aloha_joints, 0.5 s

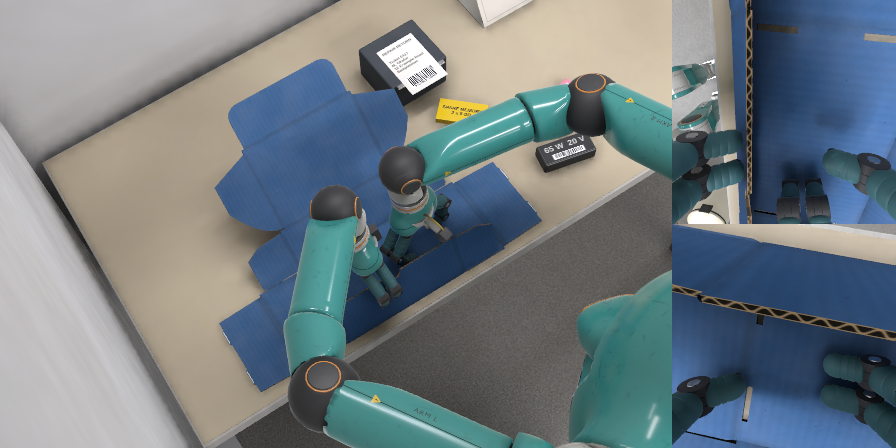R joints 84 31 -66 77 -105 93 157, 506 -64 808, -9 -7 -99, 10 99 -8, 52, tips 0 -35 132, 12 34 134, -12 33 133. L joints 97 39 -82 76 -79 78 39, 514 53 849, -15 -10 -98, 95 -30 -11, 52, tips 0 35 132, 12 -35 133, -12 -34 133. Torso joints 451. Base. Camera 32 544 2315, 36 -32 -88, -77 -63 -9
[1.691, 0.672, -1.436, 1.331, -1.387, 1.362, 0.681, 0.41, 0.000, 0.035, 0.132, 0.012, -0.035, 0.133, -0.012, -0.034, 0.133, 1.460, 0.547, -1.150, 1.346, -1.826, 1.632, 2.745, 0.41, 0.000, -0.035, 0.132, 0.012, 0.034, 0.134, -0.012, 0.033, 0.133, 0.451, 0.000, 0.000, 0.000]

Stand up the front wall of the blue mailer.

[1.692, 0.794, -1.446, 1.591, -1.499, 1.256, 0.830, 0.38, 0.000, 0.035, 0.132, 0.012, -0.030, 0.132, -0.012, -0.030, 0.132, 1.458, 0.535, -1.163, 1.323, -1.827, 1.639, 2.737, 0.45, 0.000, -0.035, 0.132, 0.012, 0.035, 0.133, -0.012, 0.044, 0.139, 0.450, 0.000, 0.000, 0.000]
